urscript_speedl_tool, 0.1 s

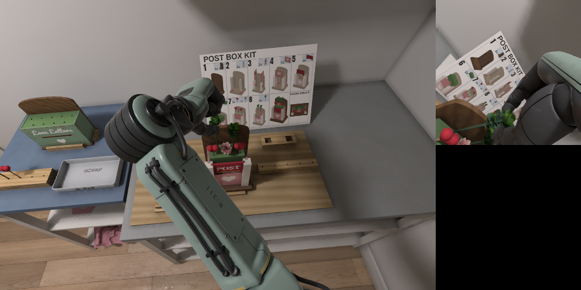R -30 394 348, 44 87 22, -5 -22 97, 10, tips 19 34 149, 21 75 151, 8 53 81, -13 50 72. Base. Camera 1506, -4 82 58, 100 5 0

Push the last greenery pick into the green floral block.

speedl(in_tool([-0.002, 0.010, 0.029, 0.00, 0.00, 0.00]), a=5)
rq_move(255)
set_thumb([0.000, 0.000, 0.000])
set_index([0.000, 0.000, 0.000])
set_middle([0.000, 0.000, 0.000])
set_ring([0.000, 0.000, 0.000])
set_base([0.000, 0.000, 0.00])
